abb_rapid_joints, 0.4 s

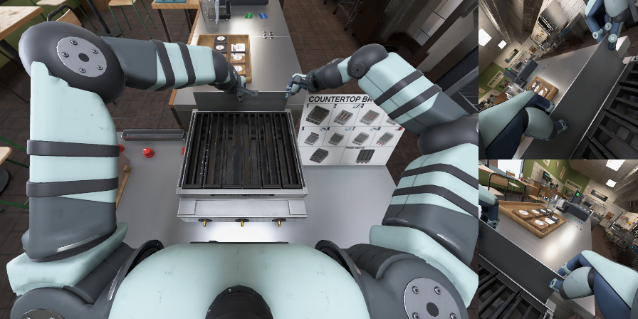R joints 101 45 92 86 57 6 -43, 630 -176 980, 5 37 -93, 100 0 5, 0, tips 12 35 103, 14 43 106, 5 38 52, -8 36 47. L joints 128 1 42 82 30 -2 -13, 630 -9 970, 11 -10 -99, -97 21 -13, 0, tips 11 -34 104, 17 -44 105, 4 -42 105, -11 -39 102. Torso joints 672. Base. Head 0 60. Camera 124 -1 1388, 49 0 -87, 0 -100 0
T_ROB_R: MoveAbsJ [100.5,45.2,92.1,85.8,56.7,6.1,-42.8], vmax, fine, tool0;
T_ROB_R: g_MoveTo 0.0;
T_ROB_R: Set_thumb [12.4,35.4,103.4];
T_ROB_R: Set_index [13.9,43.5,105.5];
T_ROB_R: Set_middle [5.2,38.3,52.4];
T_ROB_R: Set_ring [-8.1,35.8,47.2];
T_ROB_L: MoveAbsJ [128.4,1.3,42.1,82.2,29.8,-2.0,-12.8], vmax, fine, tool0;
T_ROB_L: g_MoveTo 0.0;
T_ROB_L: Set_thumb [11.4,-34.4,103.7];
T_ROB_L: Set_index [17.3,-44.3,105.3];
T_ROB_L: Set_middle [3.5,-42.0,105.1];
T_ROB_L: Set_ring [-11.4,-39.0,101.9];
Set_torso [672.0];
Set_base [0.0,0.0,0.0];
Set_head [0.1,60.2];

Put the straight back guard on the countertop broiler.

T_ROB_R: MoveAbsJ [100.4,45.0,92.1,85.6,56.4,5.9,-43.0], vmax, fine, tool0;
T_ROB_R: Set_thumb [13.5,45.4,100.5];
T_ROB_R: Set_index [15.9,32.5,101.5];
T_ROB_R: Set_middle [5.2,37.5,53.2];
T_ROB_R: Set_ring [-8.1,35.0,47.9];
T_ROB_L: MoveAbsJ [128.4,1.2,42.2,82.5,29.5,-1.7,-12.6], vmax, fine, tool0;
T_ROB_L: Set_thumb [10.3,-43.4,99.7];
T_ROB_L: Set_index [17.3,-37.4,102.3];
T_ROB_L: Set_middle [3.3,-40.1,104.3];
T_ROB_L: Set_ring [-10.5,-38.1,100.9];
